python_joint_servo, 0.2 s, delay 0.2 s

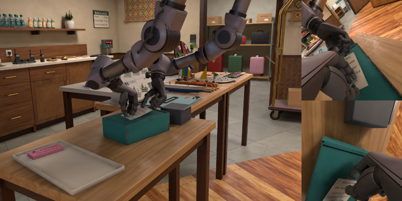R joints 11 -5 59 -157 81 -63, 420 4 108, 20 84 -50, -54 -34 -77, 0, tips 14 36 124, 21 54 125, 5 44 67, -12 41 59, -27 39 54. L joints 18 3 50 -140 79 68, 435 96 104, 0 -1 -100, 15 99 -1, 17, tips 15 -31 124, 22 -63 125, 5 -63 125, -12 -63 122, -32 -64 109. Torso joints 702. Base. Camera -304 938 406, 58 -78 -22, -81 -59 -2
right.servo_j([0.196, -0.094, 1.037, -2.736, 1.415, -1.098])
right.gripper.move(0.000)
right.move_thumb(0.014, 0.036, 0.124)
right.move_index(0.021, 0.054, 0.125)
right.move_middle(0.005, 0.044, 0.067)
right.move_ring(-0.012, 0.041, 0.059)
right.move_little(-0.027, 0.039, 0.054)
left.servo_j([0.312, 0.044, 0.873, -2.439, 1.373, 1.189])
left.gripper.move(0.017)
left.move_thumb(0.015, -0.031, 0.124)
left.move_index(0.022, -0.063, 0.125)
left.move_middle(0.005, -0.063, 0.125)
left.move_ring(-0.012, -0.063, 0.122)
left.move_little(-0.032, -0.064, 0.109)
torso.move(0.702)
base.move(0.000, 0.000, 0.000)

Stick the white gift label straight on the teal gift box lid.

right.servo_j([0.185, -0.108, 1.095, -2.752, 1.457, -1.074])
right.gripper.move(0.010)
right.move_thumb(0.015, 0.031, 0.124)
right.move_index(0.022, 0.068, 0.124)
right.move_middle(0.005, 0.043, 0.074)
right.move_ring(-0.011, 0.040, 0.066)
right.move_little(-0.027, 0.038, 0.059)
left.servo_j([0.330, 0.047, 0.798, -2.428, 1.332, 1.148])
left.move_thumb(0.015, -0.030, 0.124)
left.move_little(-0.032, -0.063, 0.109)
